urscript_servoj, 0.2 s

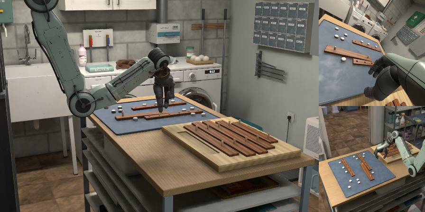R joints 0 11 111 32 -98 -49, 559 120 98, 4 1 -100, 50 87 2, 43, tips 19 25 149, 31 87 150, 8 88 150, -13 48 79. Torso joints 730. Base. Camera 27 -1492 568, 30 92 -27, 95 -31 0
servoj([-0.0064, 0.2005, 1.9374, 0.5582, -1.7128, -0.8477])
rq_move(159)
set_thumb([0.019, 0.025, 0.149])
set_index([0.031, 0.087, 0.150])
set_middle([0.008, 0.088, 0.150])
set_ring([-0.013, 0.048, 0.079])
set_torso([0.730])
set_base([0.000, 0.000, 0.0000])

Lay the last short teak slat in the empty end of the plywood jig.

servoj([-0.0853, 0.2191, 1.9113, 0.5937, -1.7484, -0.9021])
set_index([0.030, 0.087, 0.150])
set_base([0.000, 0.000, -0.0001])
